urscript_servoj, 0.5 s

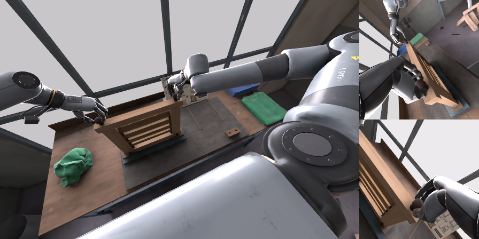R joints 73 89 -88 132 52 -42 58, 538 -191 441, 0 1 -100, 94 35 1, 22, tips 13 26 123, 25 65 124, 6 65 125, -14 42 56. L joints 78 77 -80 106 127 -55 -58, 535 176 441, 1 0 -100, 0 100 0, 22, tips 19 -26 123, 25 -64 125, 6 -64 124, -14 -43 56. Torso joints 927. Base. Head -24 55. Camera 116 -29 871, 52 -23 -82, -41 -91 0
servoj([1.2781, 1.5532, -1.5359, 2.2970, 0.9154, -0.7335, 1.0062]) # right
rq_move(197) # right
set_thumb([0.013, 0.026, 0.123]) # right
set_index([0.025, 0.065, 0.124]) # right
set_middle([0.006, 0.065, 0.125]) # right
set_ring([-0.014, 0.042, 0.056]) # right
servoj([1.3604, 1.3502, -1.3907, 1.8546, 2.2250, -0.9628, -1.0168]) # left
rq_move(197) # left
set_thumb([0.019, -0.026, 0.123]) # left
set_index([0.025, -0.064, 0.125]) # left
set_middle([0.006, -0.064, 0.124]) # left
set_ring([-0.014, -0.043, 0.056]) # left
set_torso([0.927])
set_base([0.000, 0.000, 0.0000])
set_head([-0.4177, 0.9598])

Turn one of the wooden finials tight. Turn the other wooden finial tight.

servoj([1.2797, 1.5531, -1.5352, 2.2951, 0.9176, -0.7343, 1.0059]) # right
rq_move(191) # right
set_thumb([0.014, 0.025, 0.123]) # right
set_index([0.025, 0.066, 0.124]) # right
set_ring([-0.014, 0.043, 0.056]) # right
servoj([1.3611, 1.3478, -1.3910, 1.8539, 2.2249, -0.9642, -1.0171]) # left
rq_move(191) # left
set_thumb([0.019, -0.025, 0.124]) # left
set_index([0.025, -0.065, 0.125]) # left
set_middle([0.006, -0.065, 0.124]) # left
set_ring([-0.013, -0.043, 0.056]) # left
set_base([0.000, 0.000, 0.0002])
